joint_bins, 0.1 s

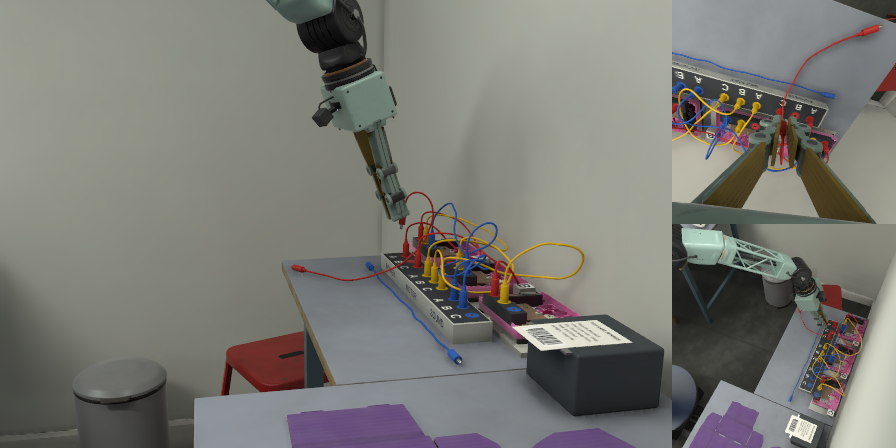R joints -35 45 79 -16 38 38, 890 540 145, 35 5 -93, -14 99 0, 10. Torso joints 36. Base. Camera 550 -659 385, 19 96 -21, 98 -19 0

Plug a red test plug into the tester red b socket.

125 132 127 113 126 151 0 128 128 128 128
